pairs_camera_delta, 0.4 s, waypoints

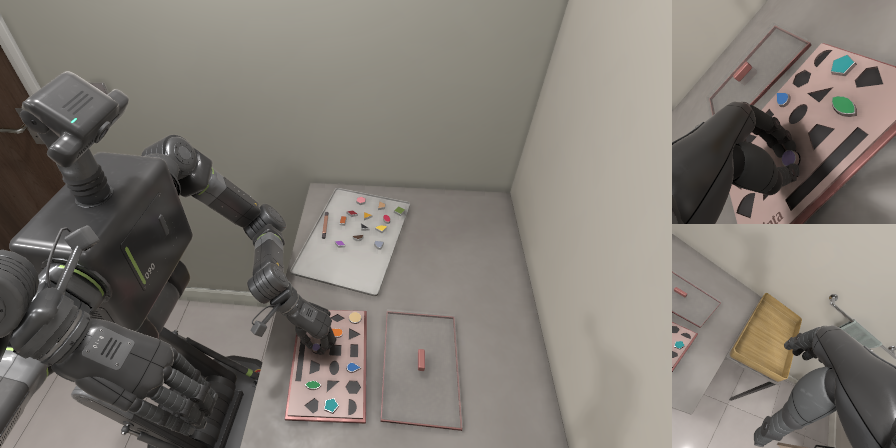R -212 205 548, 4 71 70, 98 11 -17, 96, tips 15 -12 123, 21 106 124, 4 106 125, -13 107 122, -28 104 102. L -50 302 1103, 4 71 70, -95 -19 25, 14, tips 15 -32 125, 24 -61 126, 6 -61 125, -10 -42 56, -22 -41 51. Base. Camera 1019, -4 -71 -70

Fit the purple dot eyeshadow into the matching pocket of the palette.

R: position x=+0 y=+0 z=+0 rotation rx=-0.1 ry=+0.0 rz=+0.0 | L: position x=+1 y=+2 z=+1 rotation rx=-0.1 ry=+0.0 rz=+0.0 grip=+2 thumb thumb_x=+0 thumb_y=+1 thumb_z=+0 index index_x=+0 index_y=-1 index_z=+0 middle middle_x=+0 middle_y=-1 middle_z=+0 ring ring_x=+0 ring_y=+0 ring_z=+0 little little_x=+0 little_y=+0 little_z=+0 | base forward=+0 left=+0 turn_left=+0.0
